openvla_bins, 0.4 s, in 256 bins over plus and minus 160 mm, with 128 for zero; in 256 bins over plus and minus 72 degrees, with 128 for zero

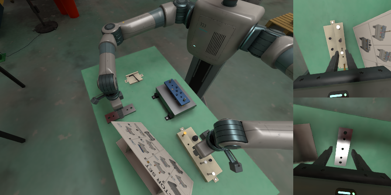R -163 78 772, 1 54 84, -46 -75 48, 78. L 238 242 589, 1 54 84, -89 39 -23, 26. Base. Camera 741, -1 -54 -84

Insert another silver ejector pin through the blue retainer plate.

128 128 128 128 128 128 155 128 128 128 128 128 128 1 128 128 128
